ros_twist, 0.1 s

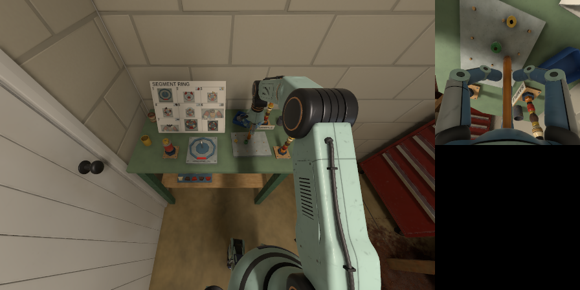R 607 131 100, 0 0 -100, 100 2 0, 21, tips 0 -19 132, 16 9 132, -16 9 132. Base. Camera 43 223 713, 57 10 -82, 18 -98 0

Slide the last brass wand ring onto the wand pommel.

twist: {linear: {x: 0.000, y: 0.000, z: 0.000}, angular: {x: 0.00, y: 0.00, z: 0.00}}
gripper: {position: 0.028}
thumb: {thumb_x: 0.000, thumb_y: 0.000, thumb_z: 0.000}
index: {index_x: 0.000, index_y: 0.000, index_z: 0.000}
middle: {middle_x: 0.000, middle_y: 0.000, middle_z: 0.000}
cmd_vel: {linear: {x: 0.000, y: 0.000}, angular: {z: 0.00}}
